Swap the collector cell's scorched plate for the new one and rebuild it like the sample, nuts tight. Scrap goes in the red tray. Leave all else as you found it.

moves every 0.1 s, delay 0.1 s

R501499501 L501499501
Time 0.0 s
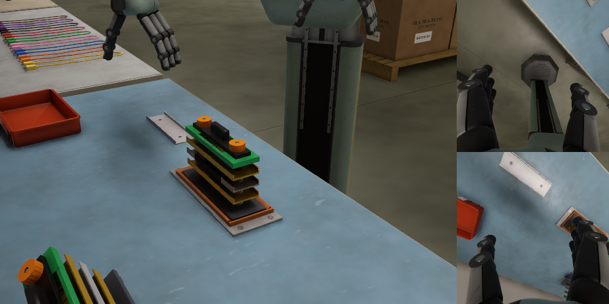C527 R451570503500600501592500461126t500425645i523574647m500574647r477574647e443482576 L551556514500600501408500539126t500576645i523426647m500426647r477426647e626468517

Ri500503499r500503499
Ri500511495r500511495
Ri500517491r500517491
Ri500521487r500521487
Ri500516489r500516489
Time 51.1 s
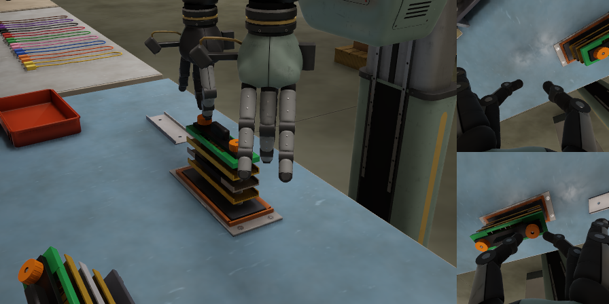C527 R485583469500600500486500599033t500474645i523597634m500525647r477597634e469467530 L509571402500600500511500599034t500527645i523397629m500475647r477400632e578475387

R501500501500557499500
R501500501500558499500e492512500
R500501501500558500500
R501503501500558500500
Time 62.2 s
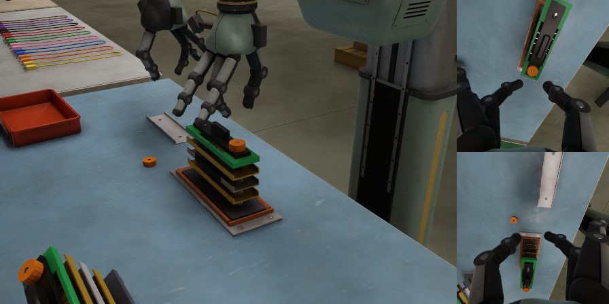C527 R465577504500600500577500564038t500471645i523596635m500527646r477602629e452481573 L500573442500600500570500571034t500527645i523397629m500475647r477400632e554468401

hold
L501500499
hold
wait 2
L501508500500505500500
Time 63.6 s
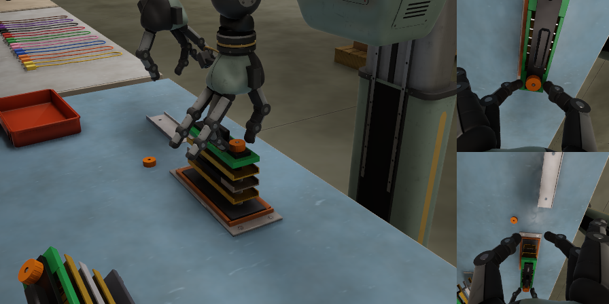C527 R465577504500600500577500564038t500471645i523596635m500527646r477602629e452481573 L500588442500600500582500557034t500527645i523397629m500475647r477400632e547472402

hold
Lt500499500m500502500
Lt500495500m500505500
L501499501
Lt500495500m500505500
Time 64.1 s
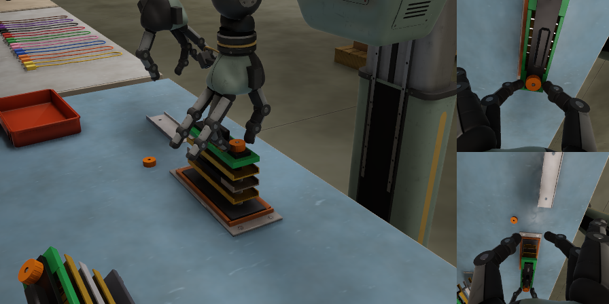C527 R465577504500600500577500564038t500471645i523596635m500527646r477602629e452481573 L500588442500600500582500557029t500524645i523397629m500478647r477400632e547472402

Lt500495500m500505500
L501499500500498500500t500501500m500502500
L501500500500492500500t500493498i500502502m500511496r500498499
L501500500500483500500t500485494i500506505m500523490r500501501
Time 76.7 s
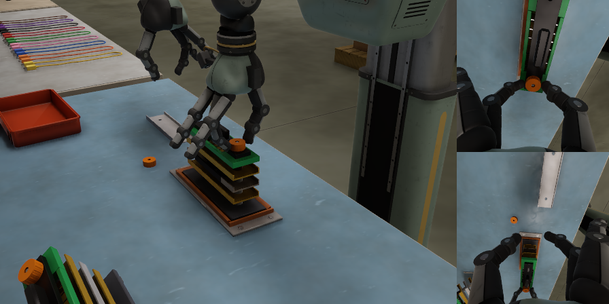C527 R465577504500600500577500564038t500471645i523596635m500527646r477602629e452481572 L500588442500600500582500557026t500523645i523398629m500480647r477398629e547473402

L501499500499499500500t500496499m500506498
L501499500500493500500t500491496i500503502m500515493r500504504
L501500500500483500500t500485494i500506505m500523489r500506505
L501500500500466500500t500484493i500506505m500524489r500506505
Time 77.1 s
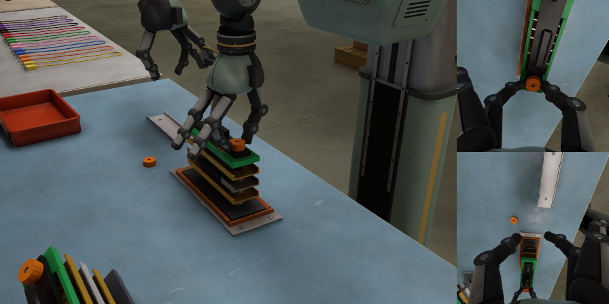C527 R465577504500600500577500564038t500471645i523596635m500527646r477602629e452481572 L500588442500600500577500563021t500521645i523400631m500482647r477399631e547473402

L502499500500450501500t500484494i500506505m500524490r500506505
L502499500500443501500i500506505r500506505e501508495
L501499500500442501500i500507505r500507505
L501499501500442500500i500506504
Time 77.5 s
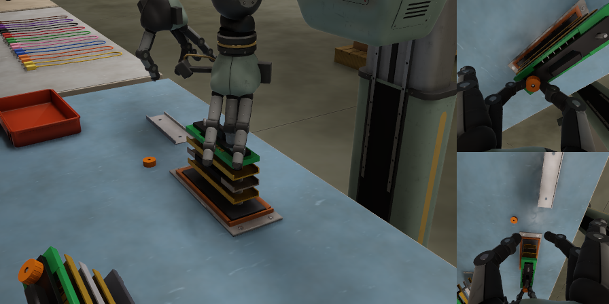C527 R465577504500600500577500564038t500471645i523596635m500527646r477602629e452481573 L500588442500600500514500599020t500520645i523406637m500483646r477406637e547476399

L502499501500443500500e499508495
L501499501500443501500i500504502r500504502
L501499501500442501500i500504502r500504503
L501499501501442501500i500504502r500505503e500507496
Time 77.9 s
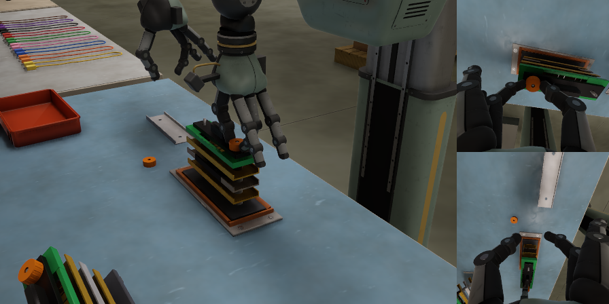C527 R465577504500600500577500564038t500471645i523596635m500527646r477602629e452481573 L500588442500600499433500575020t500520645i523413641m500482646r477412641e547480397

L501499501501442500500i500505503
L501499501500442500500i500505502r500500499
L501499501500442500500i500504502r500500499
L501499501500442501500r500502501e500507497
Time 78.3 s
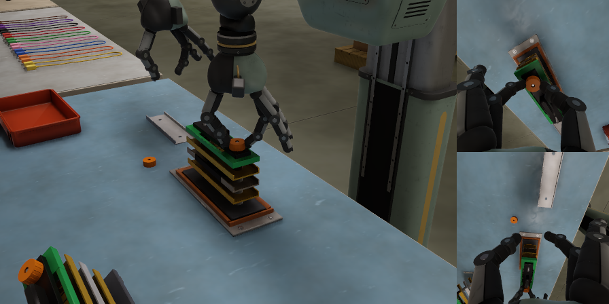C527 R465577504500600500577500564038t500471645i523596635m500527646r477602629e452480572 L500588442500600500400500496020t500520645i523419644m500482646r477416642e547483395

L501499501500442501500i500503501r500505503
L501499501500442501500
L500499501500442500500e498507498
L500499501500441500500
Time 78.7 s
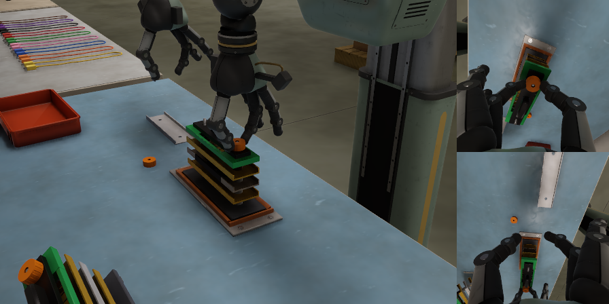C527 R465577504500600500577500564038t500471645i523596635m500527646r477602629e452481573 L500588442500600500438500421020t500520645i523422645m500483646r477420645e547487394

L500499501500446501500e499505498
L501499500500466501500
hold
L501499501500498500500
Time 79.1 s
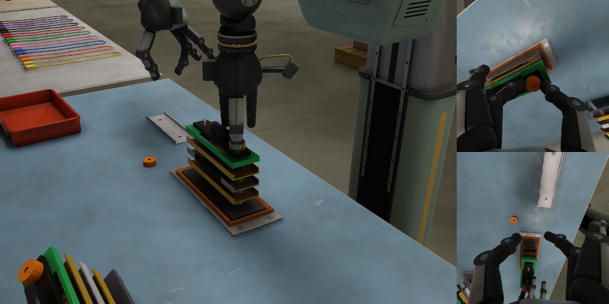C527 R465577504500600500577500564038t500471645i523596635m500527646r477603629e452480572 L500588442500600500497500400020t500520645i523423645m500483646r477421645e547489393

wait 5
R501499501
hold
hold
Lt500492497m500512496
L501499501500501500500t500499500m500501500
Lt500501500m500499500
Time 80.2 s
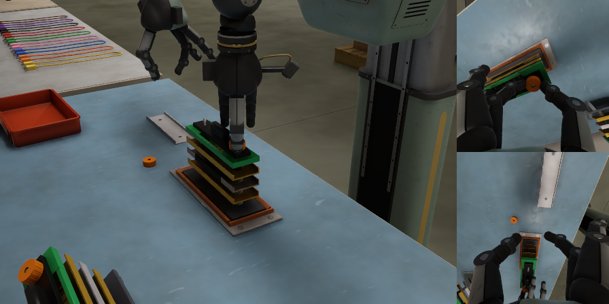C527 R465577504500600500577500564038t500471645i523596635m500527646r477602629e452480573 L500588442500600500497500400020t500520645i523423645m500483646r477421645e547489393

hold
Lt500500499m500499500
L501499501500502500500t500501500
L501498501500510500500t500504500i500498499m500495500r500498499
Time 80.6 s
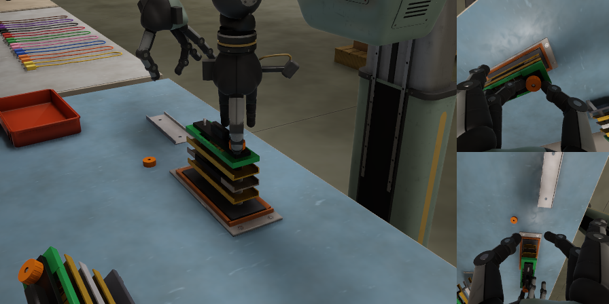C527 R465577504500600500577500564038t500471645i523596635m500527646r477603629e452480573 L500588443500600500496500400025t500523645i523423645m500481647r477421645e547489393

L501497501500520500500t500505500i500488494r500488493
L501494500499536500500i500483491r500483489
L501491500499550500500t500501500i500484490r500484489e502488504
L501491501500556500500i500488491r500488491e503487505
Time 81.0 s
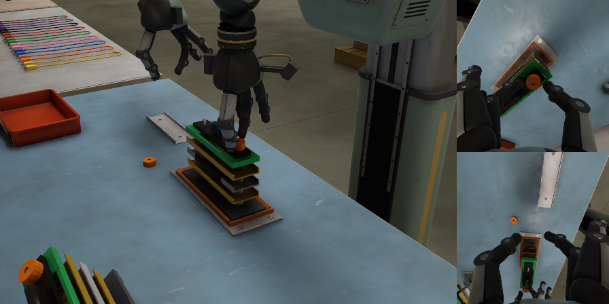C527 R465577504500600500577500564038t500471645i523596635m500527646r477602629e452480573 L500586443500600500455500411033t500527645i523409639m500476647r477409638e547487393

L501493501500557499500i500491493r500492494e501490504
L502496500500557499500i500493495r500495496e501491503
L501499500500557500500
L501500500500557500500i500499499
